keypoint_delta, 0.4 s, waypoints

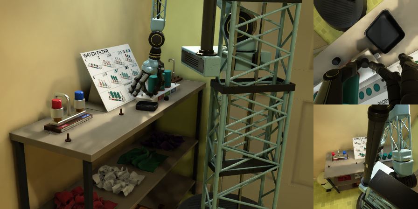R -18 484 1753, -9 100 3, -90 -6 -42, 19, tips 0 -25 176, 30 99 175, 0 18 178, -30 96 176. Camera 1400, 1 30 95, 100 -3 0

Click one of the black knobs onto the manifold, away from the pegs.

R500511500488498495515500507t500512496i500500500m500482493r500500500
